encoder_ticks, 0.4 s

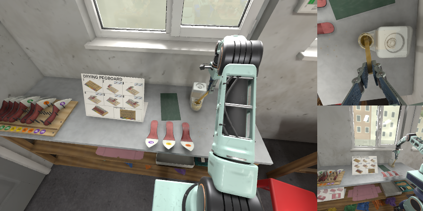R joints 6 55 -9 60 4 64 71, 669 -132 186, 1 -7 -100, 99 12 0, 13. Torso joints 408. Base. Head 6 49. Camera -2 143 762, 66 7 -75, 10 -99 0
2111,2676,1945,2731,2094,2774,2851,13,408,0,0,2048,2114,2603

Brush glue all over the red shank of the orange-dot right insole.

2026,2620,1890,2775,2030,2768,2917,9,408,0,0,2048,2112,2602
